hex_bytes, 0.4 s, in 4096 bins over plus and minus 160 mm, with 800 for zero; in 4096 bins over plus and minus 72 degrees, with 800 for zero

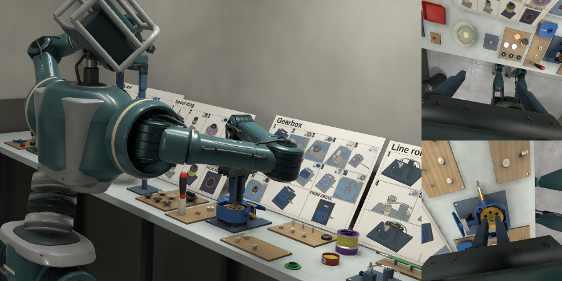R 98 536 1803, -1 100 1, -75 0 -66, 16. L -232 285 2043, 0 100 0, 64 0 -76, 110. Base. Camera 1416, 1 20 98, 100 -5 0

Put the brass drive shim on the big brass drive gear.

7FE80086C80D804800E51800800800800800800000800800800
